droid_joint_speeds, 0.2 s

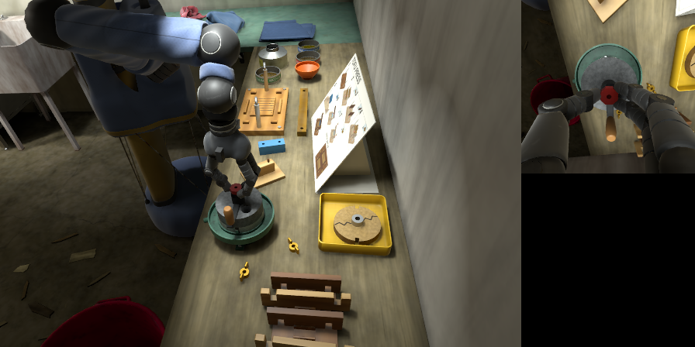R joints 29 131 -45 90 -81 35 95, 263 -961 170, 0 0 -100, 88 -47 0, 20, tips 0 -23 176, 15 19 178, -15 20 177. Torso joints 444. Base. Camera 257 -1622 796, 8 74 -67, 98 -19 -9

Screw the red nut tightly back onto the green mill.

[0.03, -0.03, 0.02, -0.02, -0.08, -0.02, 1.60, 0.97, 0.000, 0.000, 0.000, 0.000, 0.000, 0.000, 0.000, 0.000, 0.000, -0.003, 0.000, 0.000, 0.00]
